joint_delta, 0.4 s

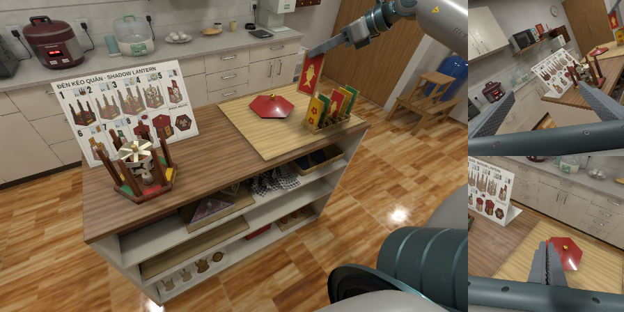R joints 124 86 -107 91 -71 57 -20, 642 -588 337, 73 31 -61, 39 -92 0, 3. L joints -3 40 54 118 -69 78 -53, 464 474 293, 75 -66 -7, -64 -70 -32, 128. Torso joints 725. Base. Head -28 45. Camera 125 -38 583, 63 -33 -70, -46 -89 0

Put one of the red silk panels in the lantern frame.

R467461520594557479484497 B500500500
